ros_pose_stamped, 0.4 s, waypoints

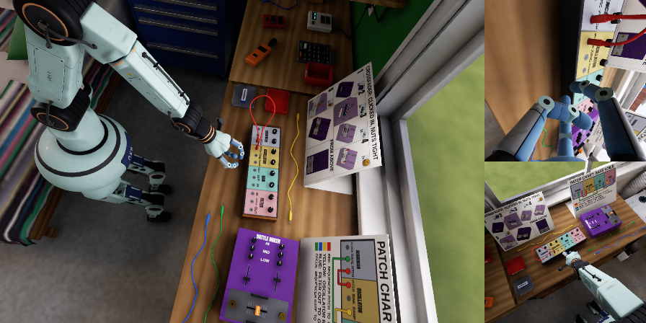R 500 -142 969, 57 -19 -80, 56 -61 56, 26, tips 0 29 102, 15 9 147, -14 9 147. Base. Camera 434 -517 1759, 10 42 -90, 99 -10 6
pose: {position: {x: 0.4995, y: -0.1423, z: 0.9687}, orientation: {x: 0.866, y: 0.384, z: 0.235, w: 0.217}}
gripper: {position: 0.0257}
thumb: {thumb_x: 0.0000, thumb_y: 0.0286, thumb_z: 0.1023}
index: {index_x: 0.0149, index_y: 0.0087, index_z: 0.1469}
middle: {middle_x: -0.0143, middle_y: 0.0085, middle_z: 0.1468}
base: {forward: 0.0000, left: 0.0000, turn_left: 0.000}

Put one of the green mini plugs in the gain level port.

pose: {position: {x: 0.4730, y: -0.2121, z: 0.9659}, orientation: {x: 0.951, y: 0.239, z: 0.168, w: 0.104}}
gripper: {position: 0.0247}
thumb: {thumb_x: 0.0000, thumb_y: 0.0285, thumb_z: 0.1023}
index: {index_x: 0.0142, index_y: 0.0086, index_z: 0.1468}
middle: {middle_x: -0.0137, middle_y: 0.0087, middle_z: 0.1472}
